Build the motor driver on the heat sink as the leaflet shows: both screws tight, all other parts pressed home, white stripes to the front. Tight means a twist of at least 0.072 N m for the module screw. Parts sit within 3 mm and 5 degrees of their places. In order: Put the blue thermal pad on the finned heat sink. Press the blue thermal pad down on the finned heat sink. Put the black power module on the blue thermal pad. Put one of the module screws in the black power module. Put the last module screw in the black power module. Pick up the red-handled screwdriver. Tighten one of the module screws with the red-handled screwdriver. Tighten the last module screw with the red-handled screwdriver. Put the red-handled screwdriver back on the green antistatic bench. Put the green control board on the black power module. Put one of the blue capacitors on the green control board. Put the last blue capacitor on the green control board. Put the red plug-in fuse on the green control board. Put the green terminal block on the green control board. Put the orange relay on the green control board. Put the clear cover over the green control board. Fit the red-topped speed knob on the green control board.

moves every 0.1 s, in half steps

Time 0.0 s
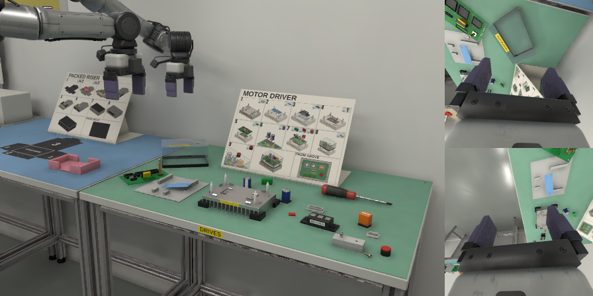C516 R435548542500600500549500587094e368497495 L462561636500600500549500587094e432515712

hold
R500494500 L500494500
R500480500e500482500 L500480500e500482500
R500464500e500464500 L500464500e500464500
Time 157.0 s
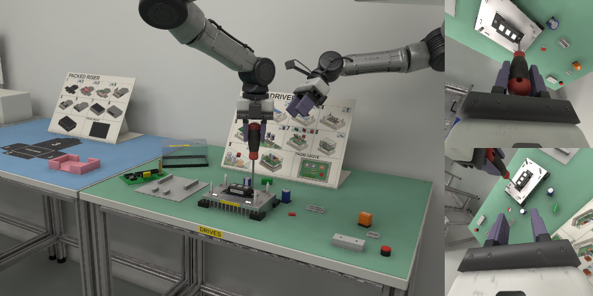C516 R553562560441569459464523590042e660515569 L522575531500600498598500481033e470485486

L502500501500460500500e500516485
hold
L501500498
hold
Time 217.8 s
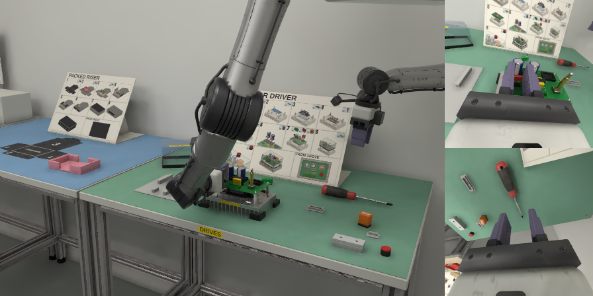C516 R600582553492600505557500582035e684522544 L501597538550499587587499450018e504538448

L500506500500500500500
hold
hold
L502500501
L502502501
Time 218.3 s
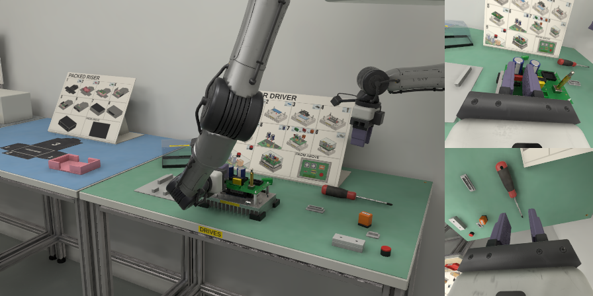C516 R600582553492600505557500582035e684522544 L501598538549499587587500451018e504538449

L502504501
L500504500
L500506500
hold
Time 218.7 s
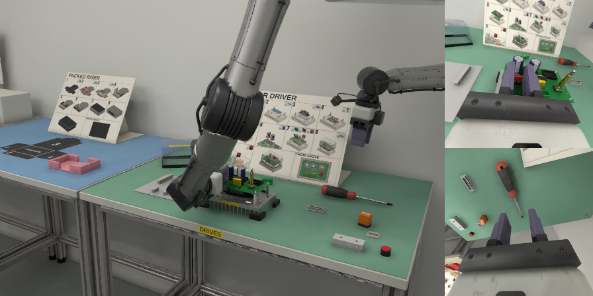C516 R600582553492600505557500582035e684522544 L501599538549499587587500451018e504538450

L500502500
hold
hold
L500506500
L500512500
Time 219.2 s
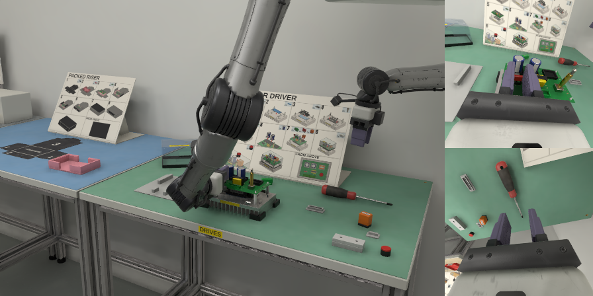C516 R600582553492600505557500582035e684522544 L501600538549499587587500451018e504538451

L500514500
L501518498
hold
hold
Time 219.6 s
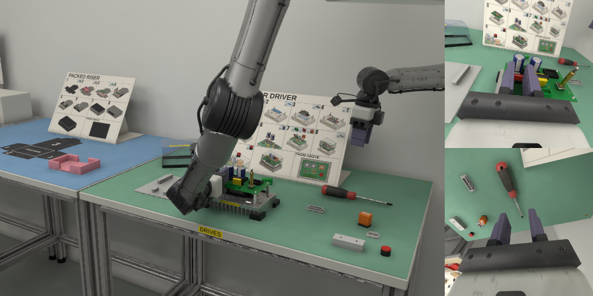C516 R600583554492600505557500582035e684522544 L501600538550497587587500450018e505539454

L501504498
L501496498
L501494498
L501492498
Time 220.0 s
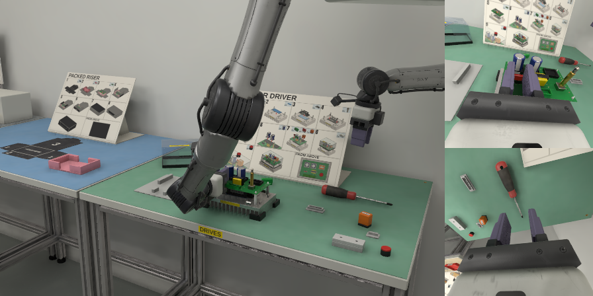C516 R600583553492600505557500582035e684522544 L501600538549500587587500451018e505539451

hold
hold
hold
L500500500500500500500
hold
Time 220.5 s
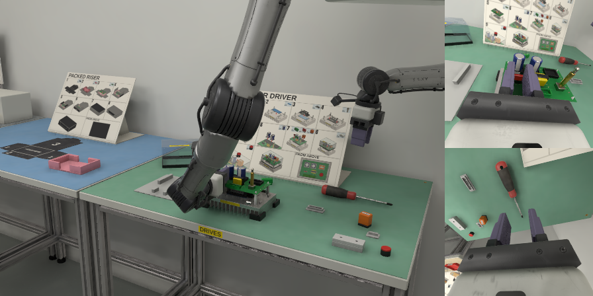C516 R600582554492600505557500582035e684522544 L501600538549500587587500451018e505538451

hold
L500498500
L500498500500500500517
hold
hold
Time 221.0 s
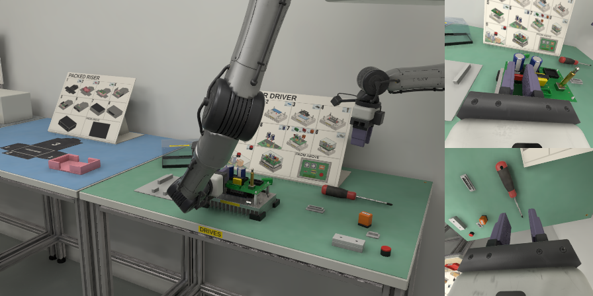C516 R600582553492600505557500582035e684522544 L501600538549500587587500451019e505538451

hold
hold
hold
hold
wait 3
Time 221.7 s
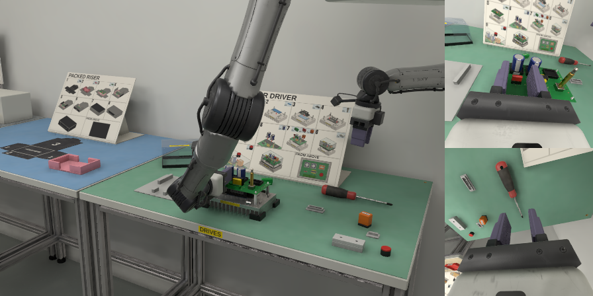C516 R600583553492600505557500582035e684522544 L501600538549500587587500451035e505538451

L501500498
hold
hold
hold
R496498501500488500500 L501474503500502500500
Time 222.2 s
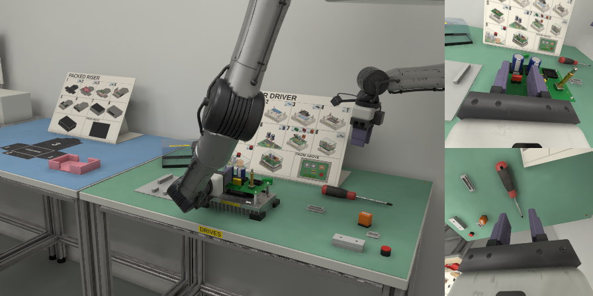C516 R600582553492600505557500583035e684522544 L501599538549500587587500451035e505538450

R491498501499476497500 L503446505499508504500
R487498500499466497500 L515442513490526512500
R485496500499460497500 L529452521481546519500
R484496504499456496500 L535466528478556525500
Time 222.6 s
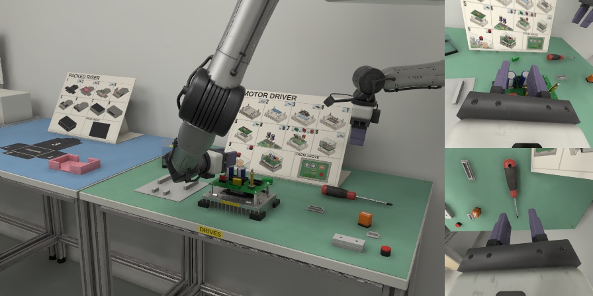C516 R597582554493600502532500595035e682521548 L506588541568514572572503431035e495534444

R485496502499452496500 L536478526479558527500
R485498500499450496500 L535486523480560530500
R485498500499450496500 L534492525482560532500
R483498501499452496500 L530500526485560535500
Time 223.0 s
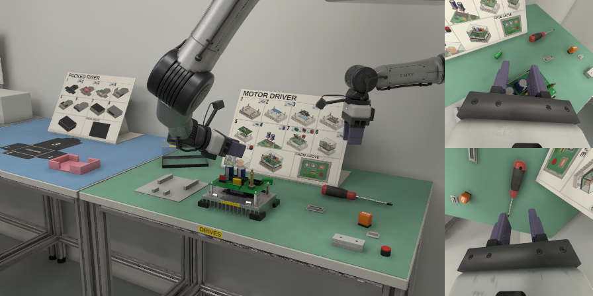C516 R594581554496600500495500600035e677519554 L514585547586540533535504406035e480527458

R485500502501452496500 L528506523489560536500
R487500502501456496500 L528510525493560536500
R487500500499460496500 L525514527497560537500
R489500501499466496500 L525516527503560537500e509482599
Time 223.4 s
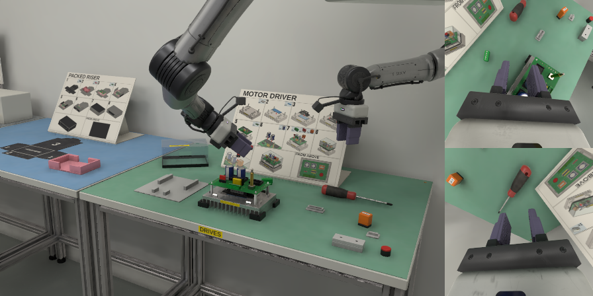C516 R591581554500600500463500593035e671518559 L520588552577564494489503401035e478523479

R493500502501474498500 L525520527506560535500
R496500499500486500500 L522524530510560535500
L524528530515560534500
R500500500 L524532532518558531500
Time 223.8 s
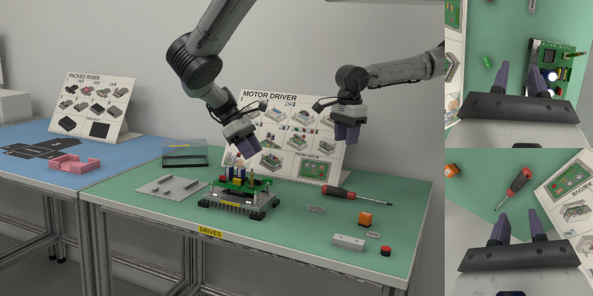C516 R590581554500600500454500589035e670517561 L525594558549582471445503416035e484520499

L524532532520558529500
L524532537525560527500
L522532536528560523500
L524532537531558520500
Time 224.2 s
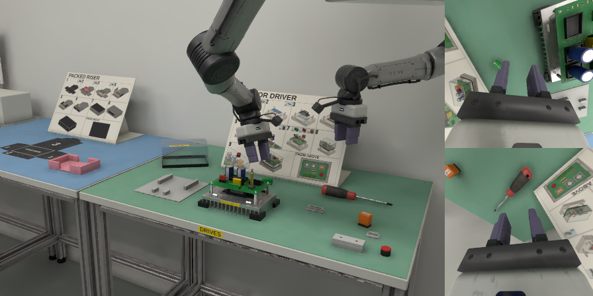C516 R590581554500600500455500589035e670517561 L530601566519594473413503450035e494519511

L526532539533558514500
L526532539534558513500e532496525
L526532539534556511500e529498521
L521534534529546509500
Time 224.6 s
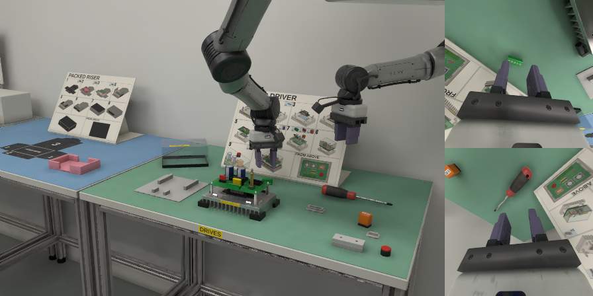C516 R590582554500600500455500589035e670517561 L536608575503600493400502492035e502518516

L516536522519534506500
L509530511511518504500
L503522503
L500512500
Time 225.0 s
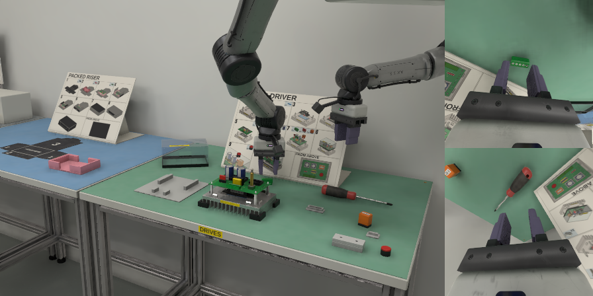C516 R590581554500600500455500589035e670517561 L537614577500600500400500503035e508520518

L500504500
L500502500500500500500
hold
L500500500
hold
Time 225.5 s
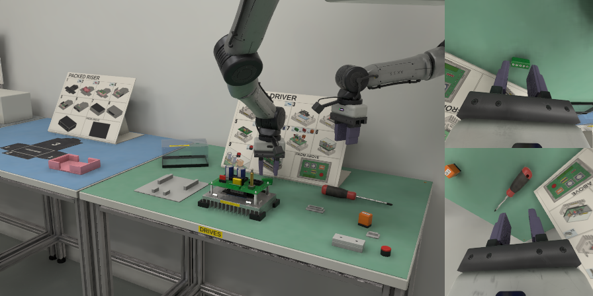C516 R590581554500600500455500589035e670517561 L537615577500600500400500503035e509520518

hold
hold
L500502500500500500515
L500506500
L499518502
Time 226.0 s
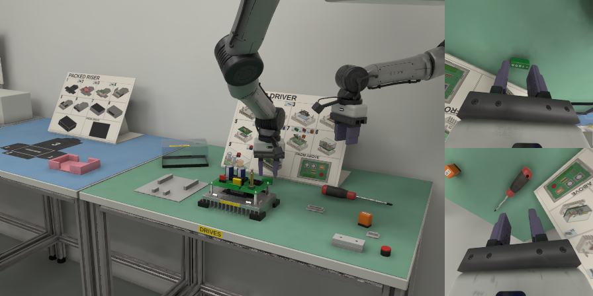C516 R590581554500600500455500589035e670517561 L537616577500600500400500503039e510520518

L497532503500502500500
L499530502
L501520498
L500510500
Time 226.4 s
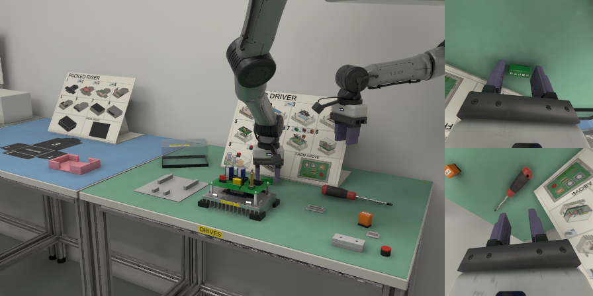C516 R590581554500600500455500589035e670517561 L537621577500600500400500504050e517521519

hold
hold
L498500499
hold
hold
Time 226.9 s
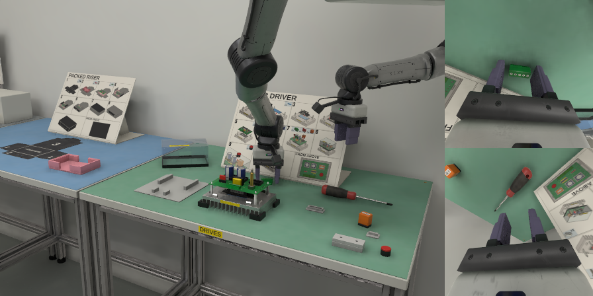C516 R590581554500600500455500589035e670517561 L537622578500600500400500504050e518522519

L500500500500500500477
hold
hold
hold
hold
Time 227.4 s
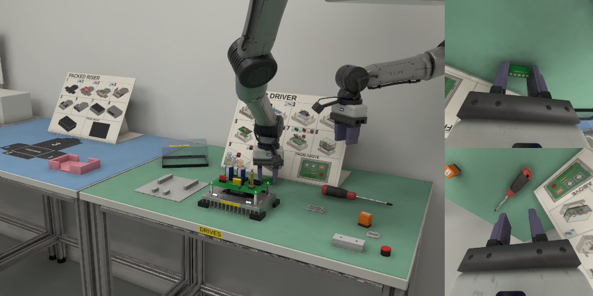C516 R590581554500600500455500589035e670517561 L537622578500600500400500504035e518522519

hold
hold
hold
L497474501
L492446506500500500490
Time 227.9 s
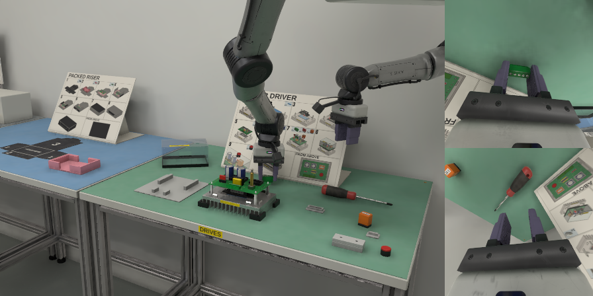C516 R590581554500600500455500589035e670517561 L537618578500600500400500504035e515521519

L470418516
L455402524e409460503
L442394532e414450509
L434396536498498499500
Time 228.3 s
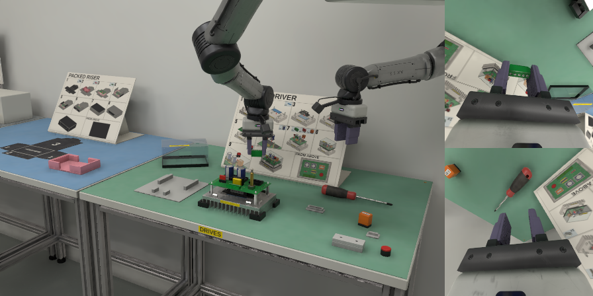C516 R590581554500600500455500589035e670517561 L526597584500600501400500504035e496514519

L429398539
L428404536498504499500
L440422517500524500500
L458446495500546500500
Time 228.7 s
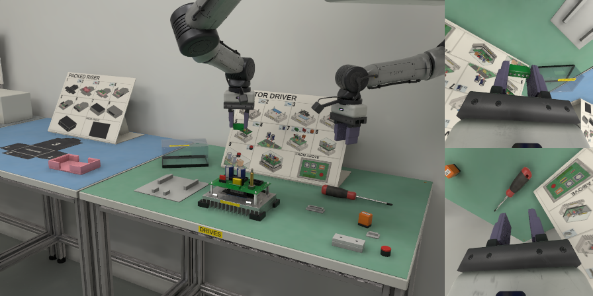C516 R590581554500600500455500589035e670517561 L512578589500600500401500516035e483504519

L477472474500560500500
L493488462500566500500e462480482
L498496458500570500500e466482481
L498498458498570499500e469484480
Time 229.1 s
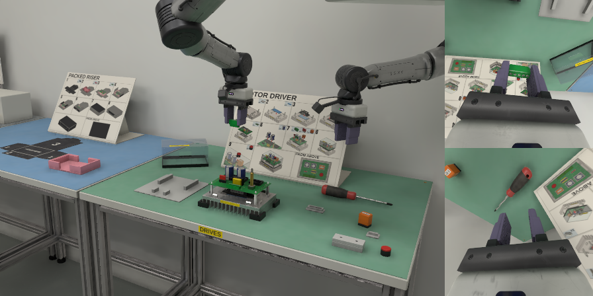C516 R590581554500600500455500589035e670517561 L510575581500600501422499562035e474499515

L497502455498568499500
L498502458500568500500
L498502458500568500500
L498502458498570499500
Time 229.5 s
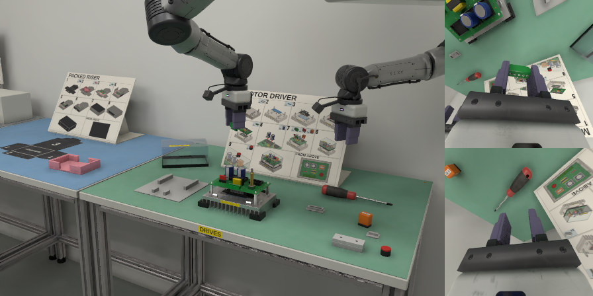C516 R590581554500600500455500589035e670517561 L510575571500600500464500593035e468496510

L498504458498568499500
L498506458500568500500
L498508458500568500500e479482487
L498508458500568500500
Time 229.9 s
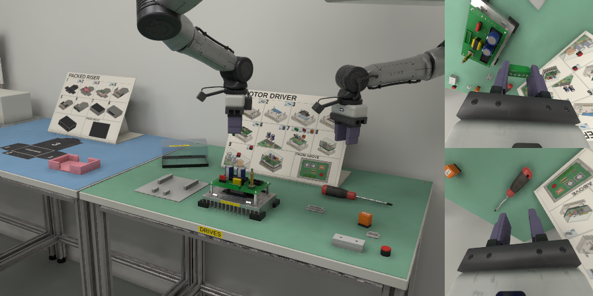C516 R590582554500600500455500589035e670517561 L510577562500600500515500599035e463493507

L498506460500570500500
L498508458498570499500
L498510458498568499500
L498512458500568500500
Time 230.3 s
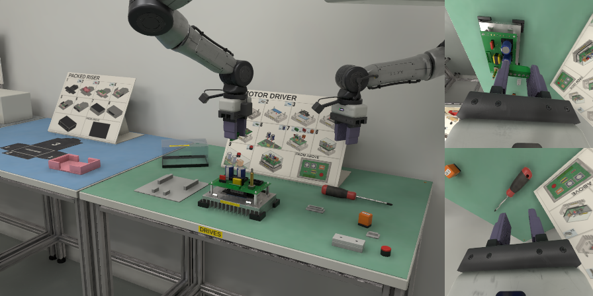C516 R590581554500600500455500589035e670517561 L509579553500600500563500577035e460491504

L498514458500568500500
L498516458500568500500
L498516458500568500500e491486495
L498516458500570500500e492484498
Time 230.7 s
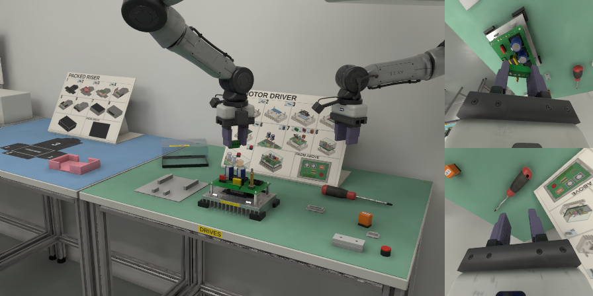C516 R590581554500600500455500589035e670517561 L509582543500600500594500535035e458488502

L496516459500570500500
L499518456498568499500
L499520456498568499500
R500500500 L498522460500568500500
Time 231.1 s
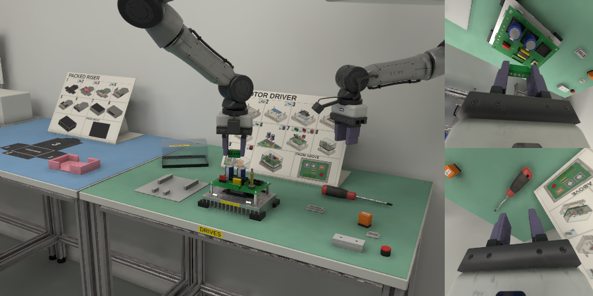C516 R590581554500600500455500589035e670517561 L509587534500600500599500483035e457486501

L499530462500562500500
L500540466500554500500
L500552479500534500500
L499558491500514500500
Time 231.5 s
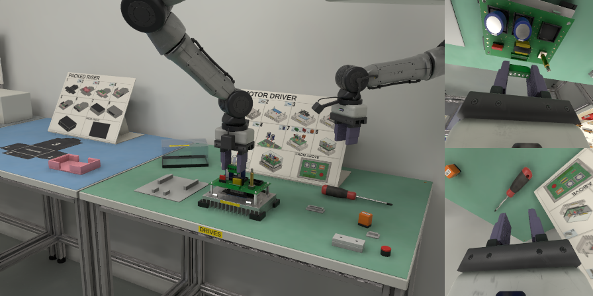C516 R590582554500600500455500589035e670517561 L508596528500600500587500451035e459489502

L501544498500504500500
L501524498
L498510499
L500504500
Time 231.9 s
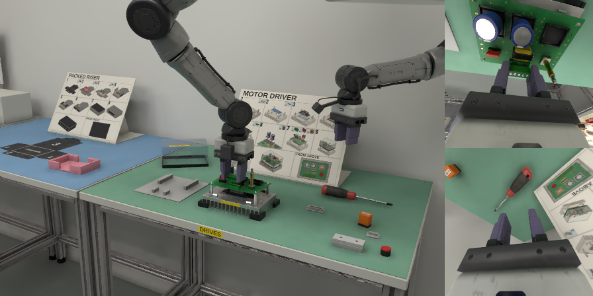C516 R590582554500600500455500589035e669517561 L508601527500600500587500451035e461493503

hold
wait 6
L498502499
L497504497
L497506495
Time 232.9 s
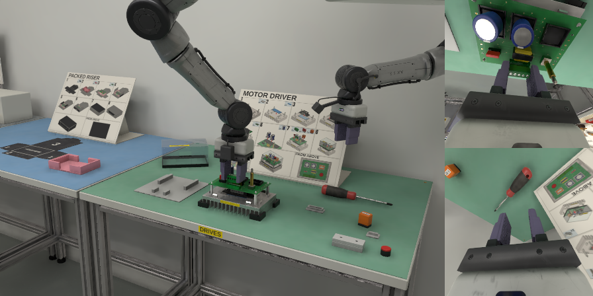C516 R590582554500600500455500589035e670517561 L508602527500600500587500451035e461493503

L499508497
L500510500
L502508501
L502506501
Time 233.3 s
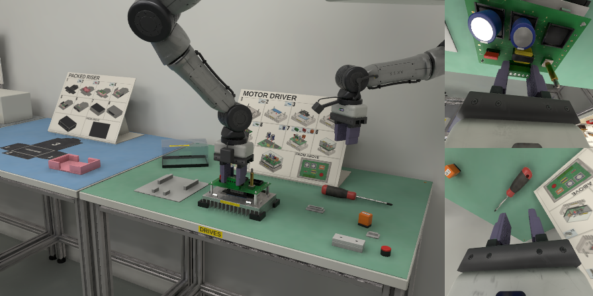C516 R590582554500600500455500589035e670517561 L508604527500600500587500451035e462494503

L500506500
hold
hold
hold
L500506500
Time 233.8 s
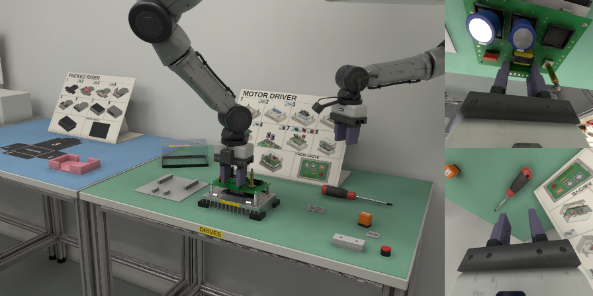C516 R590582554500600500455500589035e670517561 L508604527500600500587500451035e462495503

L500512500
L500516500
L500520500
L500518500500500500500
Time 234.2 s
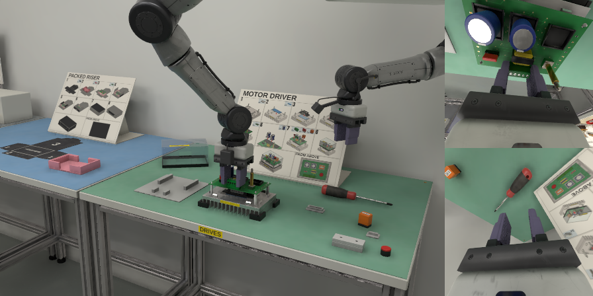C516 R590582554500600500455500589035e670517561 L508605527501600500587499451035e463495503

hold
L500512500
L500504500
L500500500
hold
L500498500
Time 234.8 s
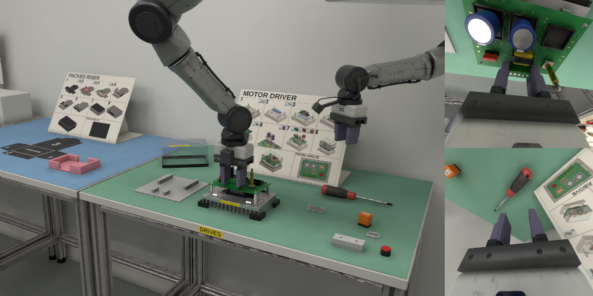C516 R590581554500600500455500589035e670517561 L508605527500600500587500451035e462495503

hold
hold
L500498500500500500510
hold
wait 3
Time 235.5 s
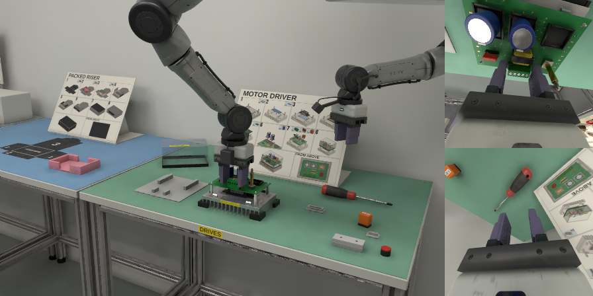C516 R590581554500600500455500589035e670517561 L508604527500600500587500451045e462495503

hold
hold
hold
L498474499
L500446500
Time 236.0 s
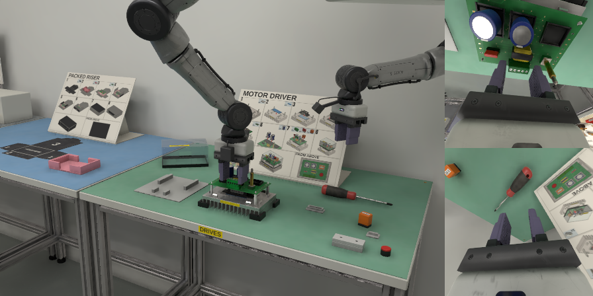C516 R590582554500600500455500589035e670517561 L508600527500600500587500451045e461493503

L504430501500498500500
L516428496500494500500
L555440485500478500500
L593458476500460500500
